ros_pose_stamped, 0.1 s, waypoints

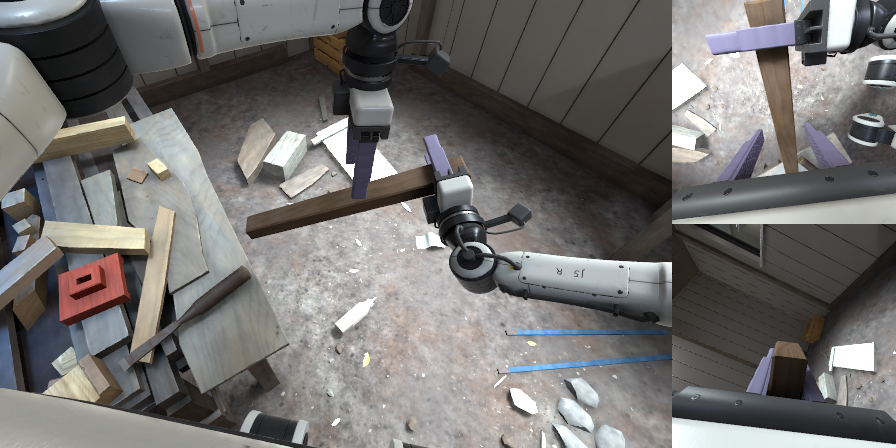R 660 -83 643, 97 23 0, 7 -27 -96, 30. L 551 49 662, -1 4 -100, -97 -26 0, 75. Base. Head 10 52. Camera 144 13 1043, 61 11 -79, 17 -99 0
right_pose: {position: {x: 0.6599, y: -0.0835, z: 0.6434}, orientation: {x: -0.610, y: 0.357, z: -0.511, w: 0.490}}
right_gripper: {position: 0.0302}
left_pose: {position: {x: 0.5509, y: 0.0490, z: 0.6618}, orientation: {x: -0.793, y: 0.608, z: 0.018, w: 0.013}}
left_gripper: {position: 0.0749}
base: {forward: 0.0000, left: 0.0000, turn_left: 0.000}
head: {pan: 0.172, tilt: 0.907}

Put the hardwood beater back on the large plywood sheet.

right_pose: {position: {x: 0.6601, y: -0.0839, z: 0.6433}, orientation: {x: -0.608, y: 0.364, z: -0.504, w: 0.493}}
right_gripper: {position: 0.0009}
left_pose: {position: {x: 0.5516, y: 0.0488, z: 0.6188}, orientation: {x: -0.792, y: 0.610, z: 0.021, w: 0.017}}
base: {forward: 0.0005, left: 0.0000, turn_left: 0.001}
head: {pan: 0.166, tilt: 0.908}
